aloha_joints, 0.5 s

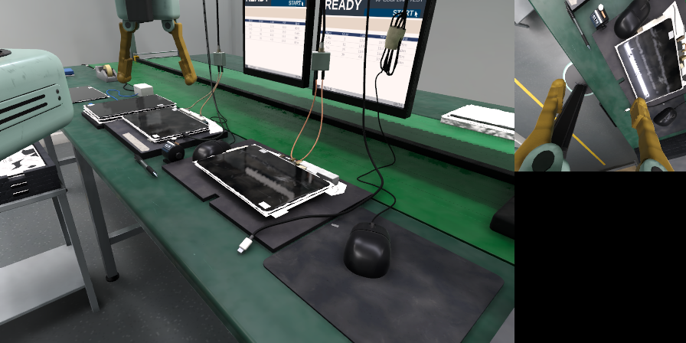R joints 23 25 113 0 42 -23, 314 -110 981, 0 0 -100, 0 -100 0, 100. Torso joints 789. Camera -237 -334 1090, 89 8 -45, 10 -100 1
[0.410, 0.435, 1.966, 0.000, 0.741, -0.410, 1.00, 0.789]

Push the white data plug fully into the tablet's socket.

[0.409, 0.423, 1.964, 0.000, 0.754, -0.410, 1.00, 0.736]
